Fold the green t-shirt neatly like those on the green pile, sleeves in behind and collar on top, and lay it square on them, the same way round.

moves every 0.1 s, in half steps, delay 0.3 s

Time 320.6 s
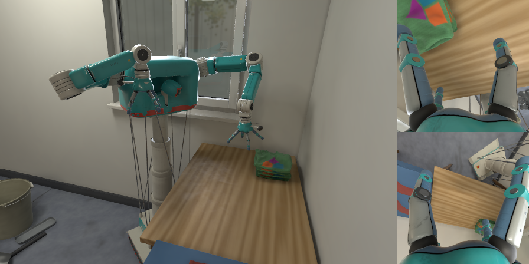C522 R446567484500600501568500573126t500427623i596500608m500573623r404500608e382541465 L567630545511599507508506400126t500573623i595500609m500428623r404500608e580529592

hold
hold
hold
hold
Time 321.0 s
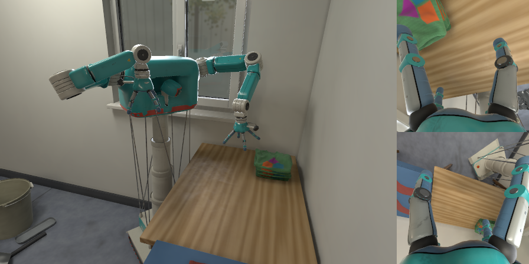C522 R446567484500600500568500573126t500427623i596500608m500573623r404500608e382541465 L562629541512599506508505400126t500573623i595500609m500428623r404500608e578528588

hold
hold
hold
hold
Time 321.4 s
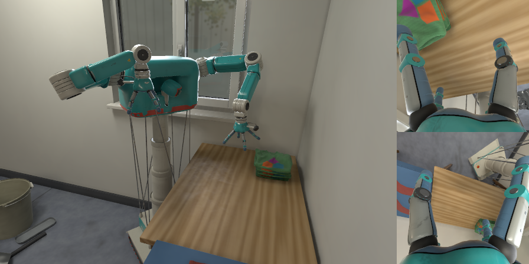C522 R446567484500600501568500573126t500427623i596500608m500573623r404500608e382541465 L562629541512599506508505400126t500573623i595500609m500428623r404500608e578528588

hold
hold
hold
hold
